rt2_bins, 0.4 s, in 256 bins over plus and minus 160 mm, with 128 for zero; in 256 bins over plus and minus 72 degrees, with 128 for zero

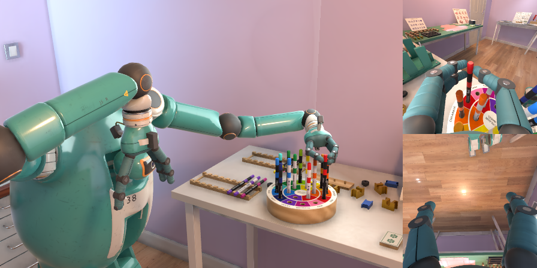R 303 -189 334, 0 0 -100, 18 98 -1, 126, tips 0 -75 146, 12 74 147, -12 74 147. L 552 440 194, 42 -88 -24, -90 -43 -1, 8, tips 0 13 146, 12 -11 146, -12 -11 147. Base. Camera 829 -924 764, -44 84 -33, 89 45 -5

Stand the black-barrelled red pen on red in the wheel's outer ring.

0 128 128 128 128 128 128 0 128 128 128 128 128 128 128 128 128 128 128 108 145 136 129 255 128 128 128 128 128 128 128 128 128 128 128 128
